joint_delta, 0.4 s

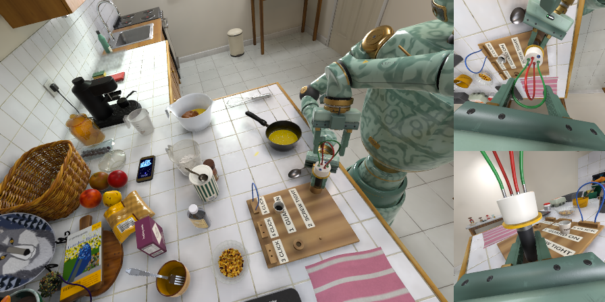R joints 51 20 -82 103 -36 -28 -83, 467 126 75, 57 82 0, 82 -57 0, 23. L joints 141 12 -121 102 145 -103 170, 458 115 237, 20 38 -90, -90 44 -2, 60. Torso joints 342. Base. Camera 761 453 736, -3 -66 -75, -96 22 -16

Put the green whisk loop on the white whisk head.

R500500500500500500500477 L491500497506487510503490 B500500500
